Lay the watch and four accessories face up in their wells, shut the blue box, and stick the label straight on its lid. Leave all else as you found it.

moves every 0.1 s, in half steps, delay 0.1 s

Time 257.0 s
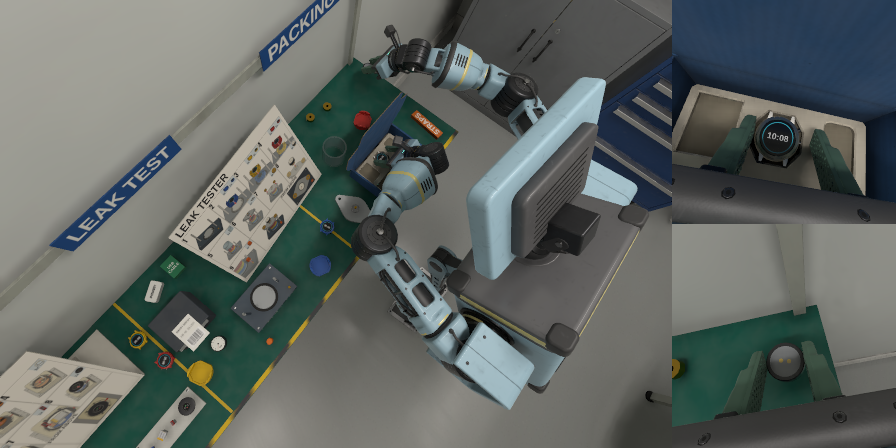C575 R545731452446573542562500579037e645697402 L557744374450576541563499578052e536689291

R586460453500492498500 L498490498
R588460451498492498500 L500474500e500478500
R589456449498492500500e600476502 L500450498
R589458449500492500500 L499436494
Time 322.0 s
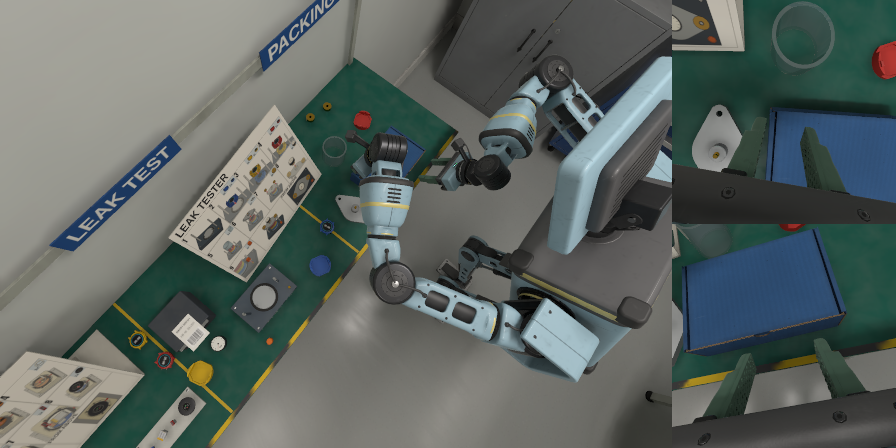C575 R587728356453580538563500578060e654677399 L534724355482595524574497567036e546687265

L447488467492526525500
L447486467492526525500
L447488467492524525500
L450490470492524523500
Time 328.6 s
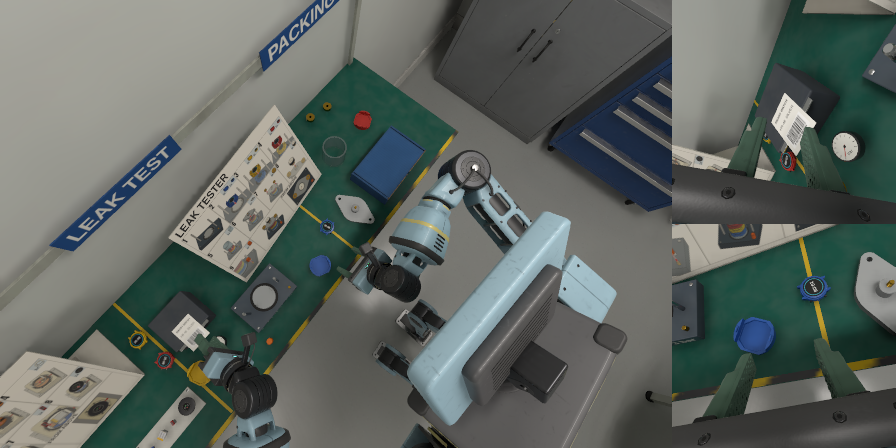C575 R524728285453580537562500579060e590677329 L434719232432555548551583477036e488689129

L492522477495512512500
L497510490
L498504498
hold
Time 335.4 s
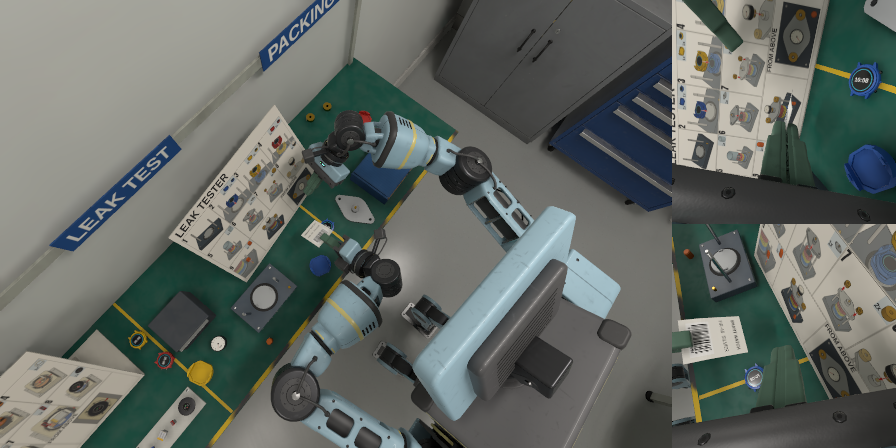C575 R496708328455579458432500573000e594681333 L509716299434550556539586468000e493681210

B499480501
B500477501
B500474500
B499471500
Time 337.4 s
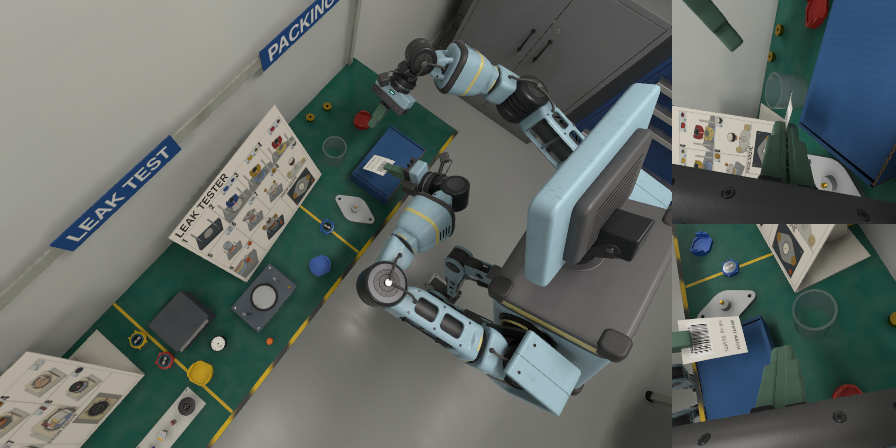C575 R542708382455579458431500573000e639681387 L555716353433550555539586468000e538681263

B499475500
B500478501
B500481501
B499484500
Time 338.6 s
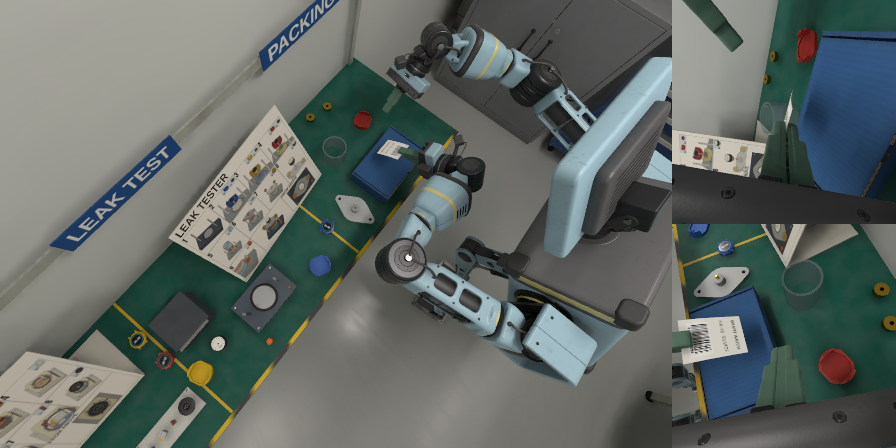C575 R552708394455579458431500573000e650681400 L565716365433550555539586468000e550681276

R525518484 L504520504
R549536468 L507536507
R561544465 L508528505
R557540467 L502508502
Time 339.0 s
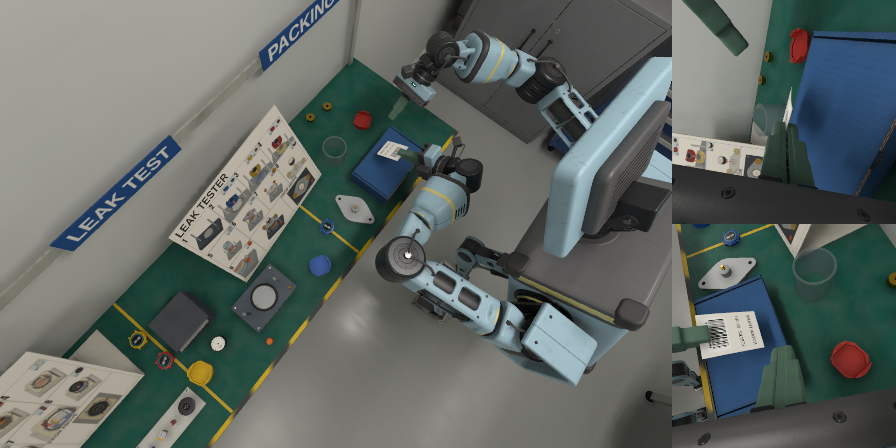C575 R559713390455579458431500573000e657684405 L566721366433550555539586468000e550684277

R534524475
R511508491
hold
hold
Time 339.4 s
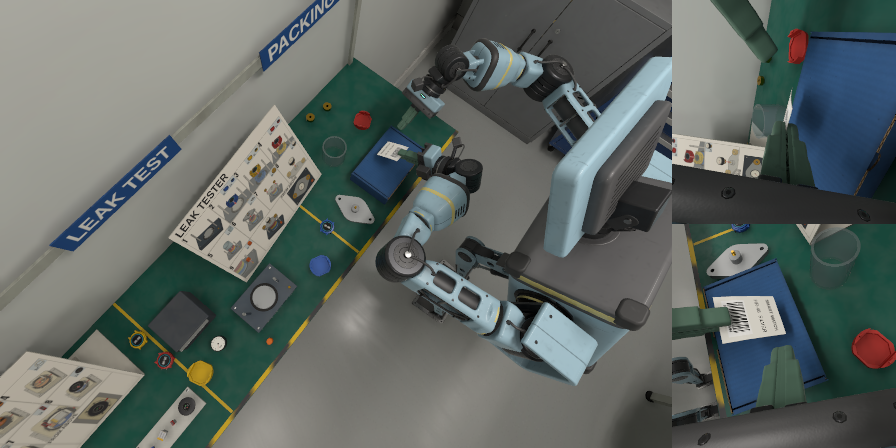C575 R565718386455579458431500573000e665688410 L566721366433550555539586468000e551684278

hold
hold
L500508496
L501518494500498502500
L501530490e502500502
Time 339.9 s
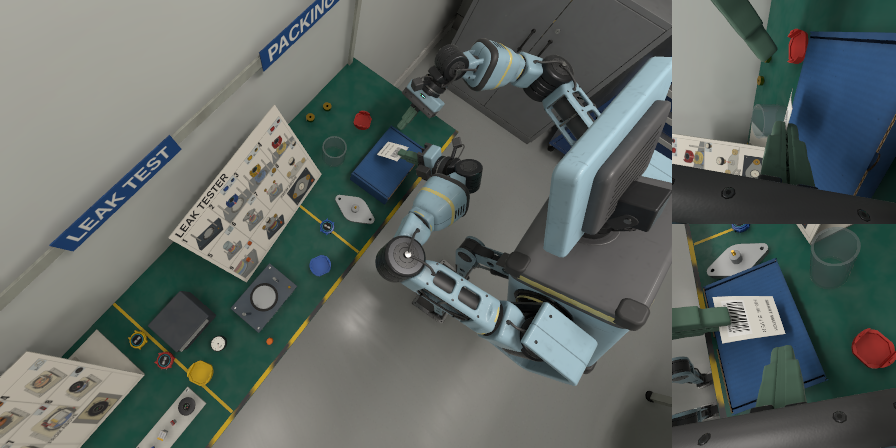C575 R565718386455579458431500573000e665688410 L566722365433550555539586468000e550685278

R498500498 L501538488500496500500e502492504
R493508489 L501538490e502500504
R486518479 L502534494e502512504
R473528462500498500500 L502526496e504506504
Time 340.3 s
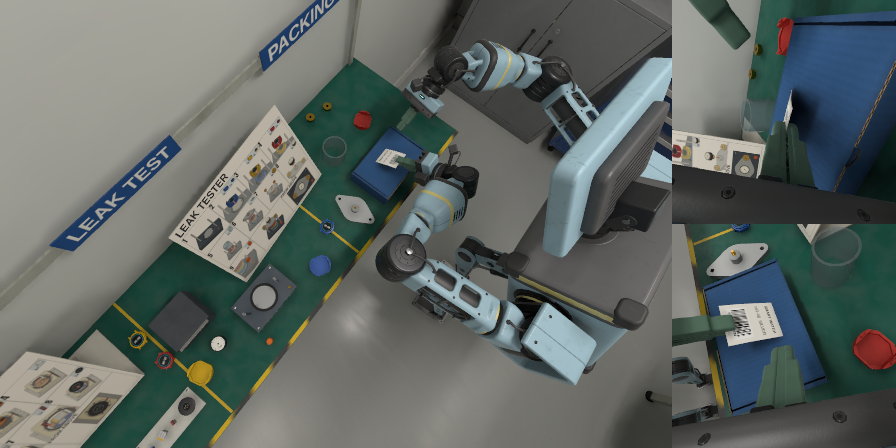C575 R565719385455579458431500573000e664689410 L566729363432550553539587469000e551685278

R466542447500496500500 L502524496e504498504
R464544447 L500516498e505490506
R468546453 L500510498e505490506
R475538464 Le502492502
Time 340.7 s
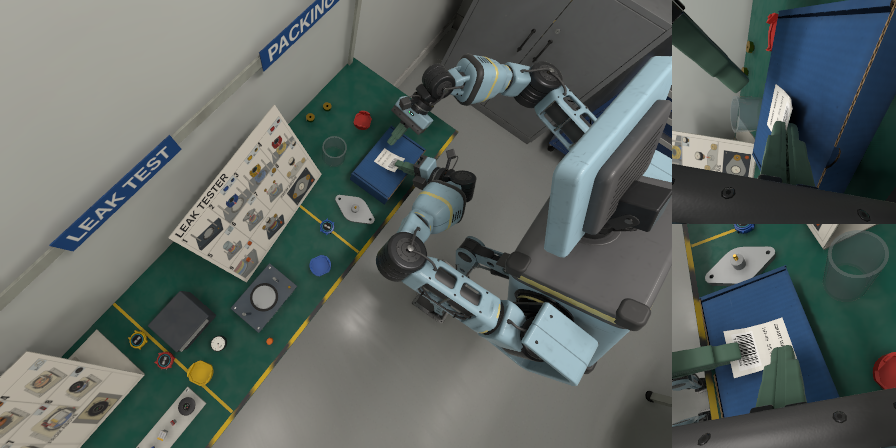C575 R558727375456579457430500571000e658691406 L567734362432550553539587469000e552685279

R484532475
R493526487
R496520498
R498514500
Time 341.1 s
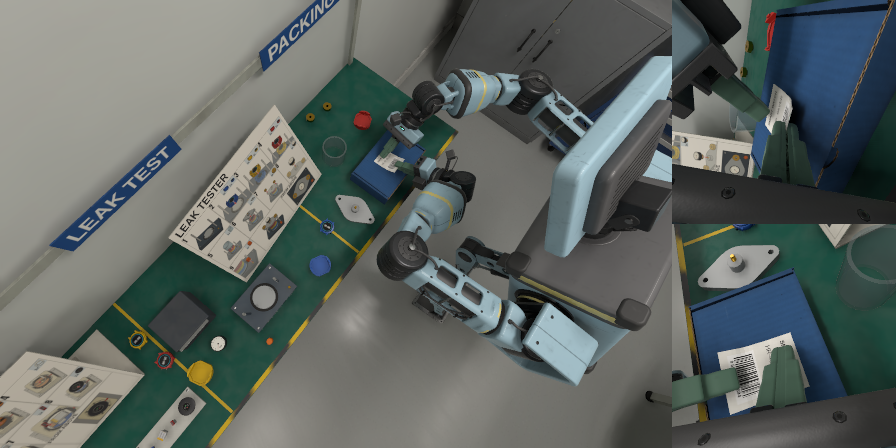C575 R554734369456579457430500572000e654695403 L567735362432550553539587469000e552684280

R500508500500498500500
R500506500
R500504500500500500500
hold
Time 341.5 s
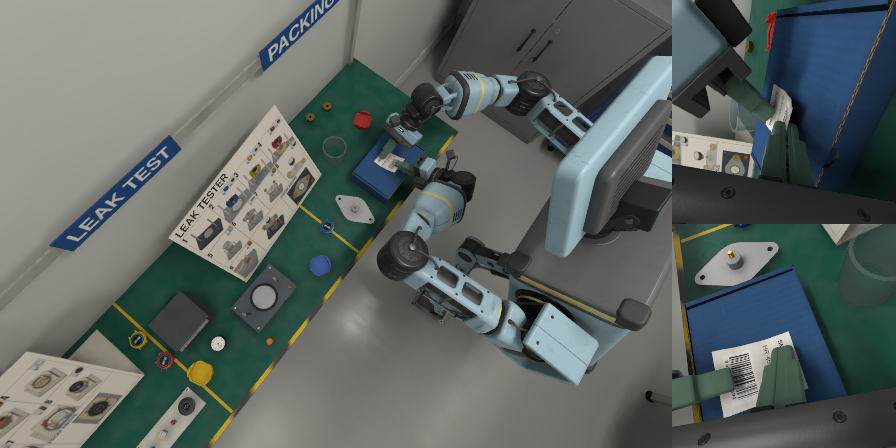C575 R554736369456579457430500571000e654696403 L567735362432550553539587469000e552684280

hold
L500500500500500502510
L500500500500500502509
L500500500500500500500
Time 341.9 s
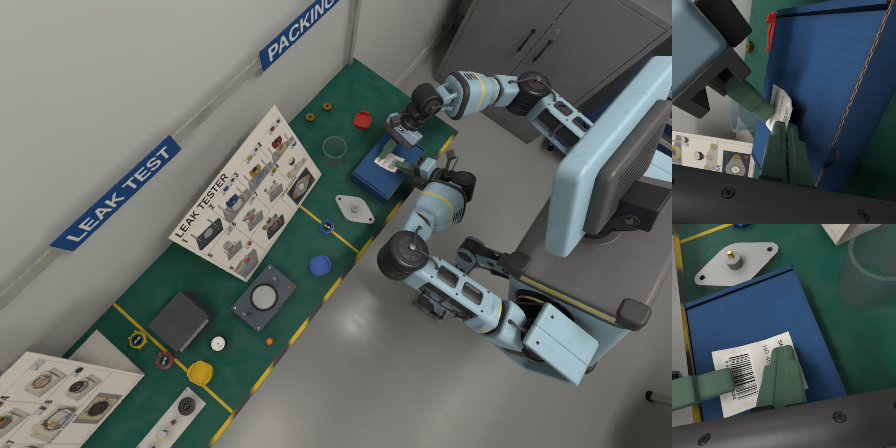C575 R554736369456579457430500571000e654696403 L567735362431549553539587469007e552684280

hold
L502500498
L506500495
L515498487e504490504
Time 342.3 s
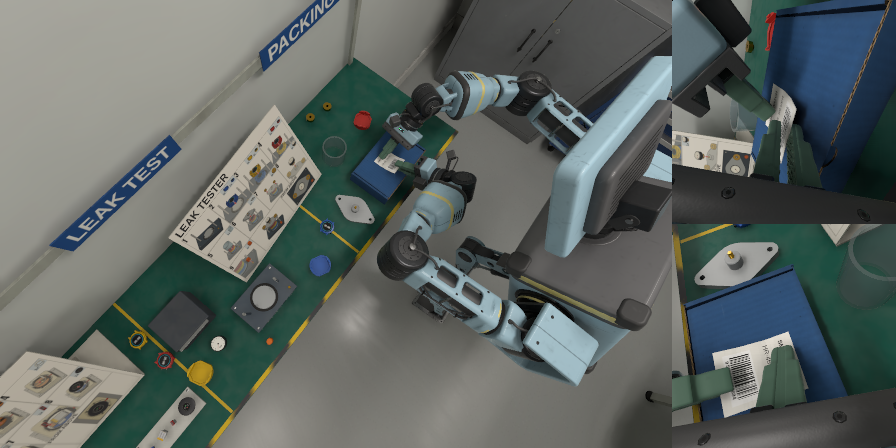C575 R554736369456579457430500571000e654696403 L567735362432550553539587469008e552684280

L520494478e504474504
L515486463e497466492
L504474448e484468471
R500502498e502492500 L491466437502496496540e478472454
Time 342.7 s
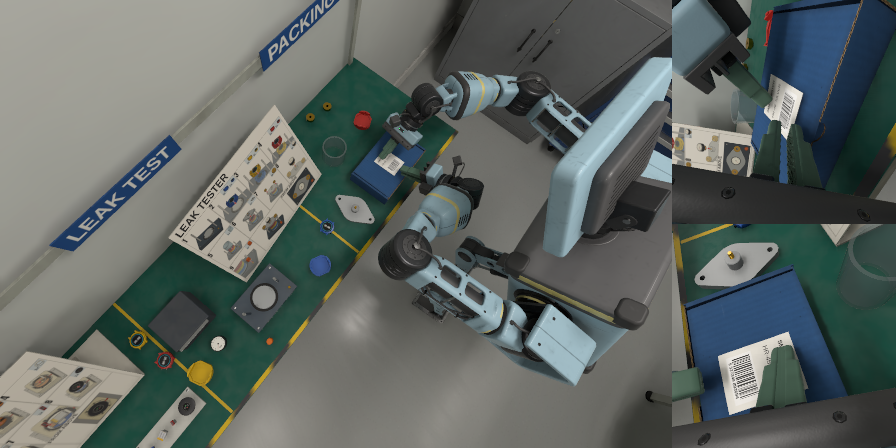C575 R554736369456579457430500571000e654696403 L571732355432550554539587469008e552680280

R502496498e502490500 L483464434505494492540
R511492493 L473460442507490487540
R521494484 L466464447510486481540
R524494482 L462466455512484475527
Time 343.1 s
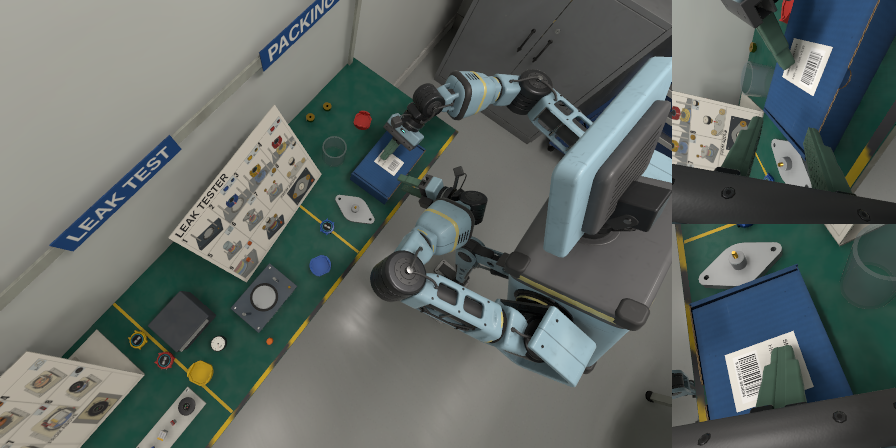C575 R555735368456579457430500571000e654695403 L566724342433553552547585475050e546674267

R519506486 L459466458512482473500
R513512491 L465470465512484477500
R506512497 L476480474509488483500
R502504498 L487488485505492490500
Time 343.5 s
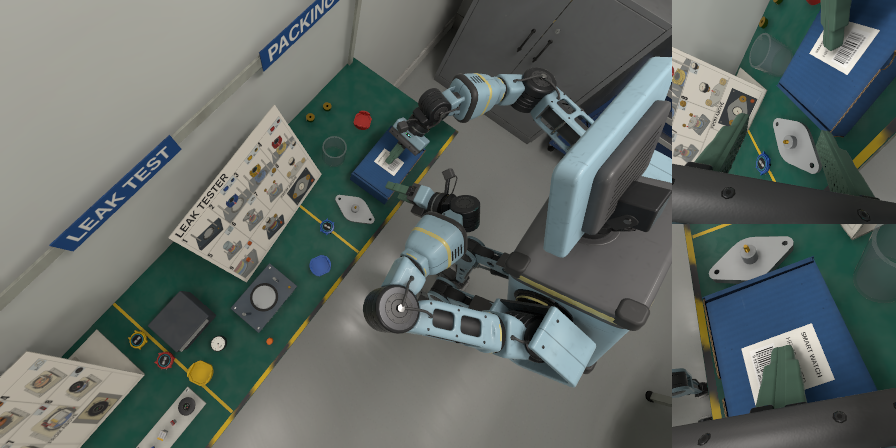C575 R559736365456579457430500571000e658695405 L558717333437560549564576489070e542673250

R502498498
R509494493
R519490486
R523494484
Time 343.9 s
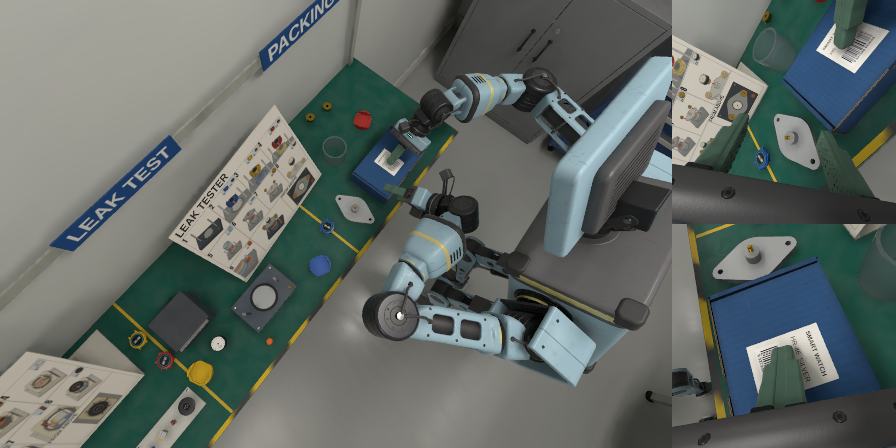C575 R560735364456579457430500571000e658695406 L557716332437561548566574492070e541673247

R519504486
R513512489
R506514497
R502504500
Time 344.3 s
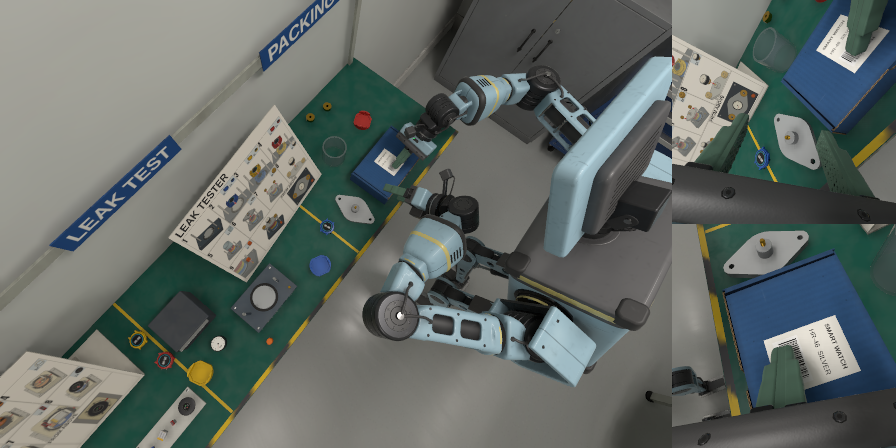C575 R564736361456579457430500571000e661695407 L557716332437561548566574492070e541673247

R504492502
R507472511500500498540
R512446521500500500540
R519428536500500500540
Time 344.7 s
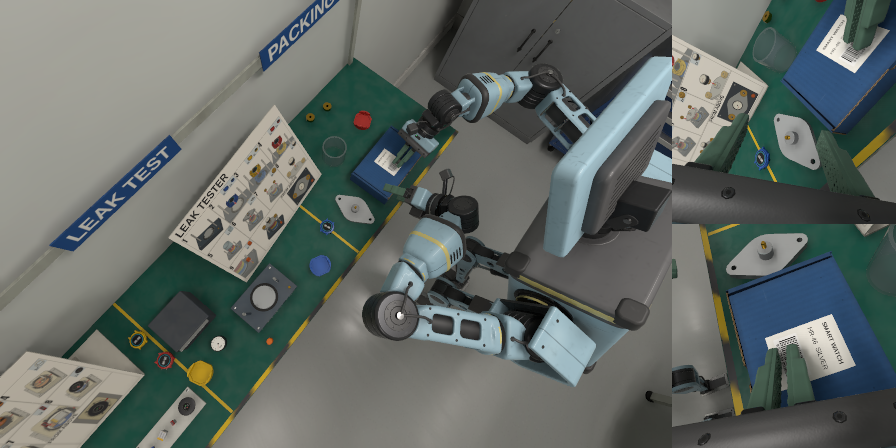C575 R565732363456579457430500571015e662694408 L557716332437561548566574492070e541673247

R524416550500500500540
R524422552500500500534e525460512
R519442542
R510466523
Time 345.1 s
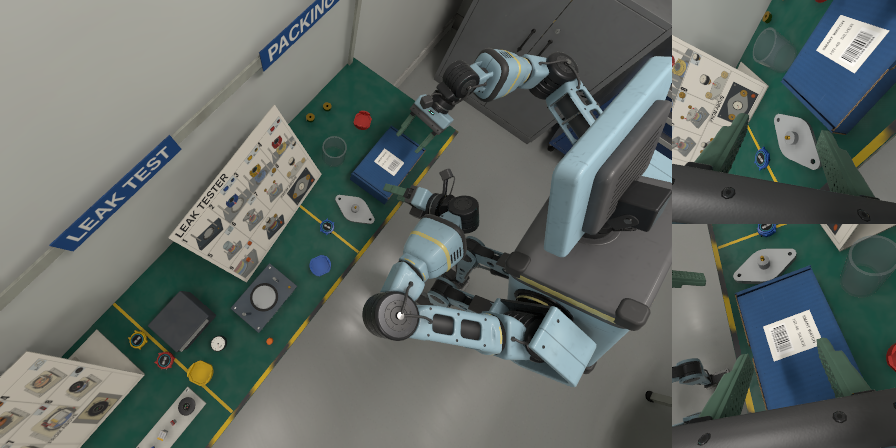C575 R570715373456579457430500571070e668687411 L557716332437561548566575492070e541673247

R503488508
hold
hold
hold
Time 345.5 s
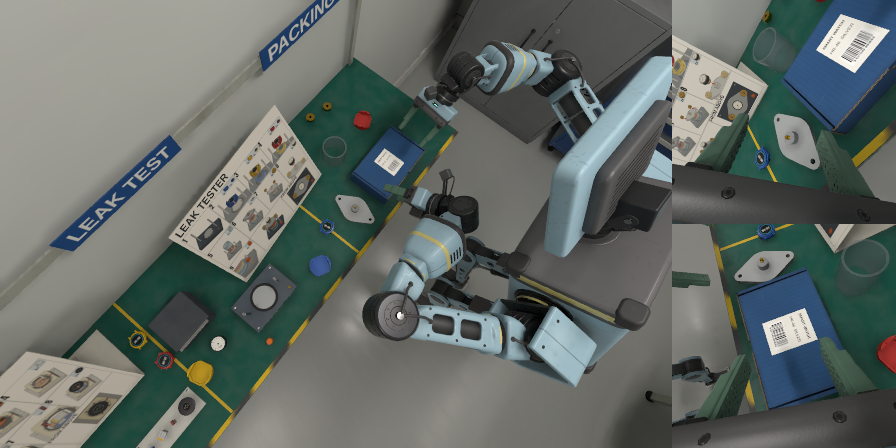C575 R571712375456579457430500571070e669685411 L557716332437561548566574492070e541673247

hold
hold
hold
hold
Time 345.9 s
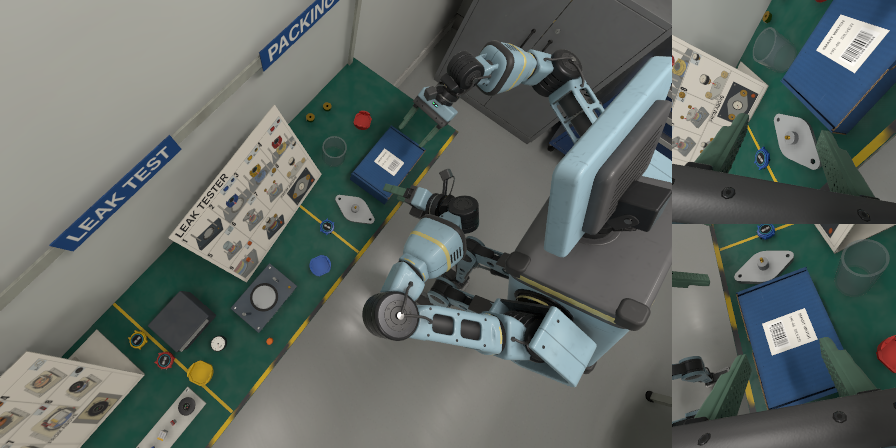C575 R571712375456579457430500571070e669685411 L557716332437561548566574492070e541673247

hold
hold
hold
hold
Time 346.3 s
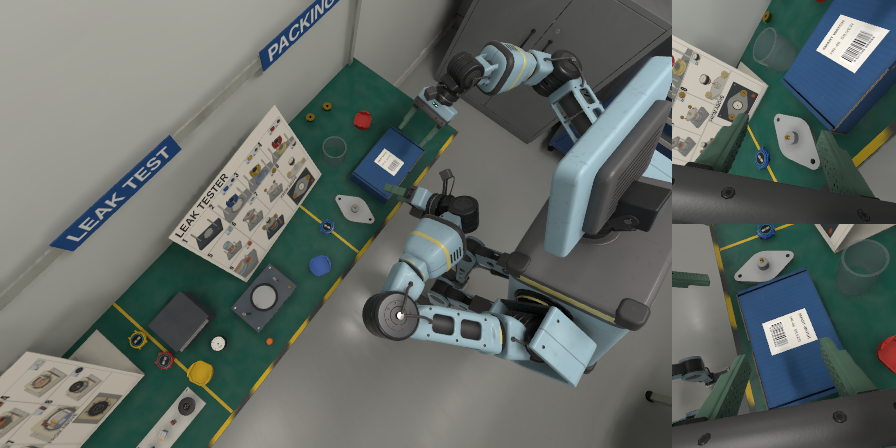C575 R571712375456579457430500571070e669685411 L557716332437561548566574492070e541673247

done
